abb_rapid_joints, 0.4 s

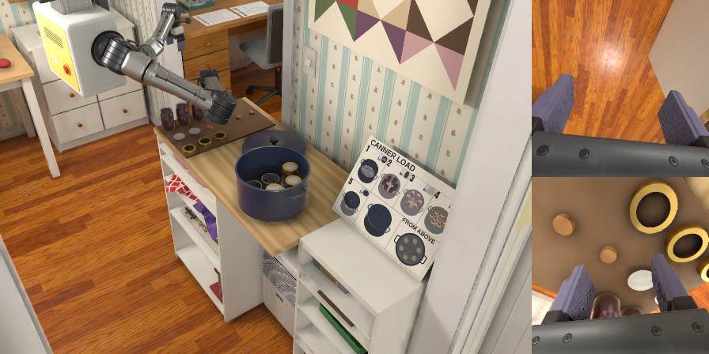R joints 51 46 -79 114 -121 84 -69, 417 -200 935, 0 0 -100, -71 -70 -1, 64. L joints 46 -10 33 79 -33 -114 -33, 595 338 1024, 0 0 -100, 0 -100 0, 94. Torso joints 551. Base. Camera -654 -1792 2083, 52 60 -62, 76 -66 0
T_ROB_R: MoveAbsJ [50.9,46.5,-78.9,113.6,-121.5,84.0,-68.7], vmax, fine, tool0;
T_ROB_R: g_MoveTo 63.7;
T_ROB_L: MoveAbsJ [46.2,-10.1,33.1,79.1,-32.7,-113.7,-32.7], vmax, fine, tool0;
T_ROB_L: g_MoveTo 94.0;
Set_torso [550.8];
Set_base [0.0,0.0,0.0];

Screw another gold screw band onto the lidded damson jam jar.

T_ROB_R: MoveAbsJ [50.2,52.8,-84.0,110.3,-122.1,74.3,-100.7], vmax, fine, tool0;
